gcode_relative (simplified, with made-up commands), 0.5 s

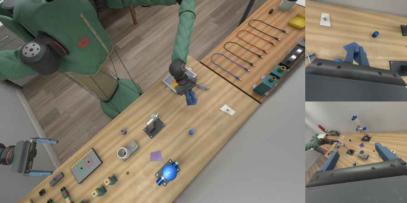R 389 -595 351, 87 36 -33, 28 -92 -27, 110. L 803 -43 115, 61 -35 -71, -51 -86 0, 14. Base. Camera 829 -409 911, -27 31 -91, 90 43 -12

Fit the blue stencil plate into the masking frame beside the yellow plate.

T1 G91 G1 X0.0 Y-0.3 Z-0.2
T2 G91 G1 X-85.4 Y57.4 Z-4.1 A0.2 B0.1 C-20.6 S0.0
